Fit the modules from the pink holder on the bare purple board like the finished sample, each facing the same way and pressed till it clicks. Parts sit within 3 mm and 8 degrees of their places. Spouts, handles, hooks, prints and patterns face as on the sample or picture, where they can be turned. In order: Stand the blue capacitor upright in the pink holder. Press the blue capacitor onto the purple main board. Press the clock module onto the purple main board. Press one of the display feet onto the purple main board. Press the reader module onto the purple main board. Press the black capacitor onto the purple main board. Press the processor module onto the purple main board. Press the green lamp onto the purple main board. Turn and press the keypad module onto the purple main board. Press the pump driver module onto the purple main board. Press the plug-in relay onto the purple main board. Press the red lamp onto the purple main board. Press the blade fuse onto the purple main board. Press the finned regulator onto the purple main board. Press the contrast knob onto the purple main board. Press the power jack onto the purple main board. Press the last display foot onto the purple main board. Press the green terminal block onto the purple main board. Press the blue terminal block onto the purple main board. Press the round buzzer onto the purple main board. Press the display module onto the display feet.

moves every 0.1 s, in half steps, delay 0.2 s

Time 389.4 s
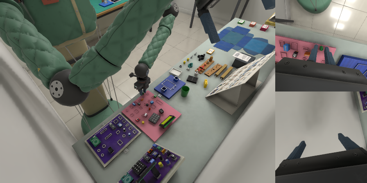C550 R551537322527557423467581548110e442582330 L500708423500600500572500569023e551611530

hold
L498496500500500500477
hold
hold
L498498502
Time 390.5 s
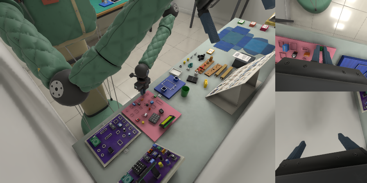C550 R551537322527557423467581548110e442582330 L500709423500600500572500569011e551611530

L481444470
L465440443e505518442
L448456409e492544406
L435480386e477564381
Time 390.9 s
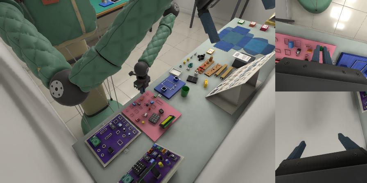C550 R551537322527557422467581548110e442582330 L498701419500600500572500569011e552612525

L429496376e465570369
L429498374e459564367
L429498378e455554369
L427498376e451548367
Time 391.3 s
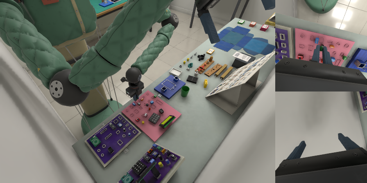C550 R551537322527557423467581548110e442582330 L485697396500600500572500569011e546625500

L429496376e447540367
L429496376e441532367
L431498378e439524371
L429498376e435518374
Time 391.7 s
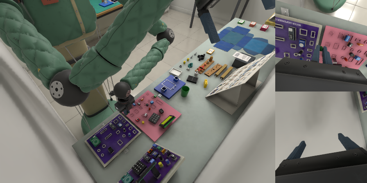C550 R551537322527557423467581548110e442581331 L471697369500600500572500569011e535634473

L429496374e431512372
L429496376e427504376
L435498384e427498384
L437498392e427494394
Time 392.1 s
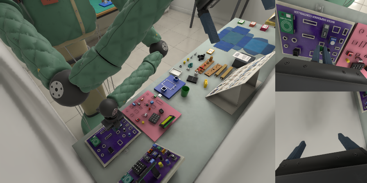C550 R551537322527557423467581548110e442581331 L456697343500600501572500569011e520637447

L448506409e436492412
L458512427
L475522457
L490524482
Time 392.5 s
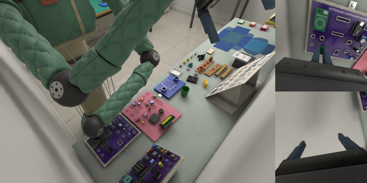C550 R551537322527557423467581548110e443581331 L444698321500600500572500569011e507636428

L498516496
hold
L498498502
hold
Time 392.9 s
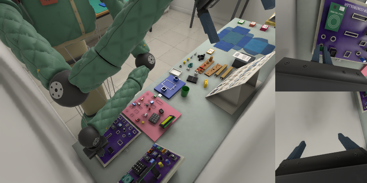C550 R551537322527557423467581548110e443581331 L442702317500600500572500569011e504637426

hold
hold
L498502500
L498506502
L498510502
